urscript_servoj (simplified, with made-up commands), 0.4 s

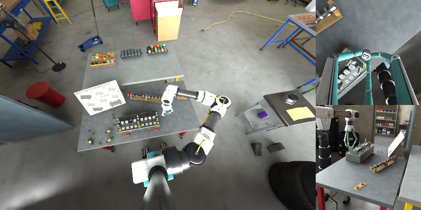R joints 88 55 -92 116 -94 88 49, 415 -183 195, 0 -1 -100, -98 -20 0, 24, tips 0 -29 199, 11 8 199, -11 8 198. Torso joints 431. Base. Camera 45 -25 1136, 45 -10 -89, -23 -97 0
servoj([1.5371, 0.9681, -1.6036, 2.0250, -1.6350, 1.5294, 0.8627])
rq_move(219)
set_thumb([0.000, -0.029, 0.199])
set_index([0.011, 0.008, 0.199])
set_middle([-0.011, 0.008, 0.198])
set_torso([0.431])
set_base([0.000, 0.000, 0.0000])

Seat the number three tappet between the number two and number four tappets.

servoj([1.6008, 0.6074, -1.5849, 1.9181, -1.5641, 1.5704, 1.2093])
rq_move(241)
set_thumb([0.000, -0.011, 0.194])
set_index([-0.006, -0.008, 0.190])
set_middle([0.006, -0.007, 0.190])
set_torso([0.428])
set_base([0.000, 0.000, 0.0001])
